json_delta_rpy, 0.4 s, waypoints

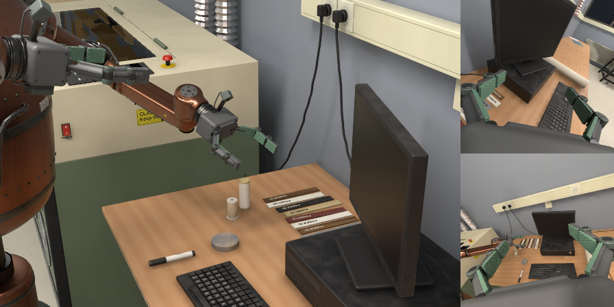R 474 -103 681, 54 81 -25, 83 -56 -2, 138. L 560 397 300, 85 -38 -37, -39 -92 5, 138. Camera 983 -1059 994, -30 86 -41, 95 31 -3

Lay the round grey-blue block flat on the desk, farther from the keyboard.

{"right": {"position": {"x": -0.1, "y": 0.1, "z": 0.0}}, "left": {"position": {"x": -72.5, "y": 25.6, "z": -168.0}, "rotation": {"roll": 6.3, "pitch": 14.8, "yaw": 15.7}}}
